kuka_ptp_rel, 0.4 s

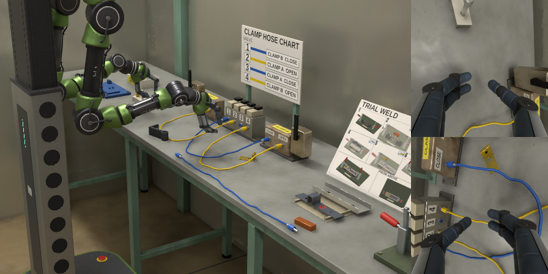R joints 13 -18 125 28 -43 135, 504 -275 106, 51 -11 -86, -83 -32 -45, 28, tips 0 -23 145, 12 22 147, -12 22 147. L joints 14 -19 125 28 -42 137, 502 289 105, 50 11 -86, 84 -28 46, 29, tips 0 24 146, 12 -23 146, -12 -22 146. Torso joints 680. Base. Camera -821 -2373 976, 49 80 -35, 85 -52 0

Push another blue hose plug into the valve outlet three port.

R: PTP_REL {A1 -0.12, A2 -0.04, A3 0.04, A4 -0.17, A5 0.04, A6 0.14}
R: GRIP(28.6)
L: PTP_REL {A1 0.14, A2 0.06, A3 -0.09, A4 0.19, A5 -0.05, A6 -0.16}
L: GRIP(28.8)
SET_base({forward -17.0, left -54.1, turn_left 0.00})
